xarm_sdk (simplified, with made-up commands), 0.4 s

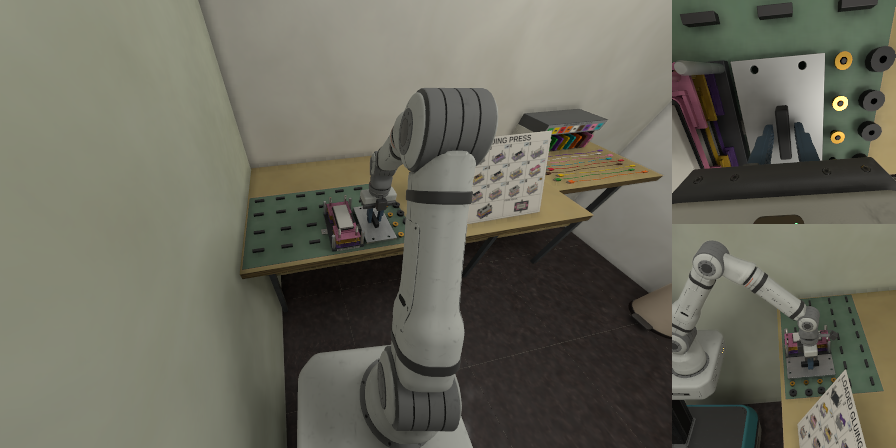R 572 -57 886, 0 0 -100, 10 -99 0, 27. Camera 4 142 1456, 69 -7 -72, -10 -99 0
arm.set_servo_cartesian([571.9, -56.6, 885.6, -179.9, 0.0, 5.8])
arm.set_gripper_position(210)

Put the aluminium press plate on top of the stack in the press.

arm.set_servo_cartesian([571.8, -56.8, 885.9, -179.9, 0.0, 5.8])
arm.set_gripper_position(55)
